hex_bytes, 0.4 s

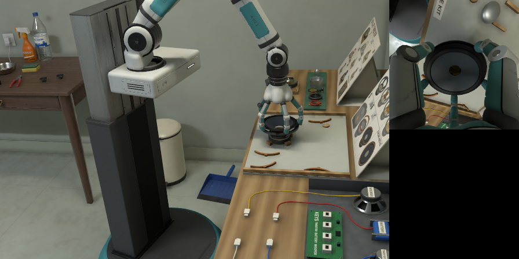R 233 776 1541, 0 100 0, 74 0 -67, 129, tips 0 -72 147, 69 -23 146, 44 60 147, -42 58 147, -66 -22 147. Base. Camera 863, -4 45 89, 100 9 0

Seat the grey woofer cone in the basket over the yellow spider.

8008008008008008001FD8007BE80084F7EE80282282C7FE7CF8467FF7817DF808800800800
